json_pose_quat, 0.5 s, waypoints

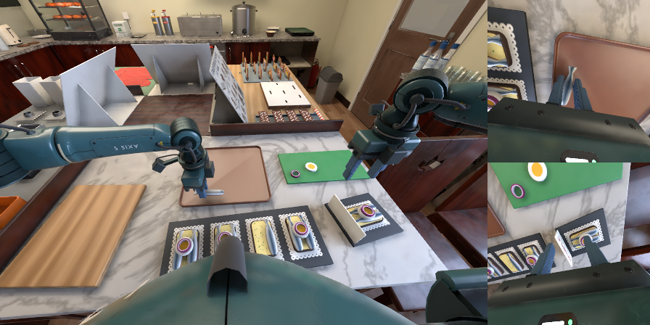R 379 -321 141, 0 0 -100, 1 -100 0, 56. L 428 97 38, 0 -2 -100, 100 -6 0, 19. Base. Camera 110 -6 470, 71 -5 -71, -7 -100 0
{"right": {"position": [0.379, -0.321, 0.141], "rotation": [0.001, 1.000, 0.004, 0.001], "gripper": 0.056}, "left": {"position": [0.428, 0.097, 0.038], "rotation": [0.007, 0.729, 0.685, -0.005], "gripper": 0.019}, "base": [0.000, 0.000, 0.000]}

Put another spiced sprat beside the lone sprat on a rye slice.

{"right": {"position": [0.467, -0.296, 0.088], "rotation": [0.002, 1.000, 0.004, 0.001]}, "left": {"position": [0.373, 0.035, 0.064], "rotation": [0.007, 0.900, 0.435, -0.005], "gripper": 0.014}}
